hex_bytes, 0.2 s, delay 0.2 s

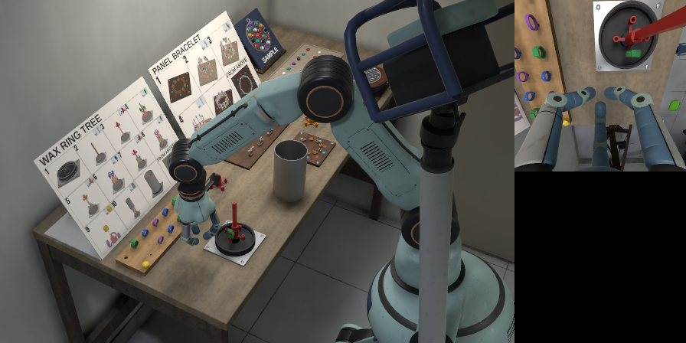R -132 1103 1047, 4 100 8, 50 5 -87, 17, tips 0 -17 146, 14 8 146, -14 8 146. Base. Camera 1186, 1 65 76, 100 -1 0

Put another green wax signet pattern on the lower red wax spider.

5EE6A38167CD7C87E6E1D800800800800800800800800800800800800
